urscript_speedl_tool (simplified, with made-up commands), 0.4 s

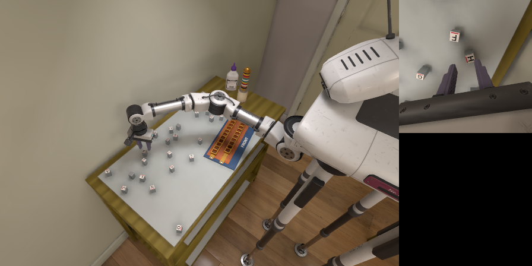R -258 885 661, 0 100 0, -98 0 21, 34. Base. Camera 967, 1 76 65, 100 -1 0

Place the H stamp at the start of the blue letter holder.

speedl(in_tool([0.021, 0.029, 0.022, -0.01, 0.00, -0.11]), a=5)
rq_move(175)
set_base([0.000, 0.000, 0.000])
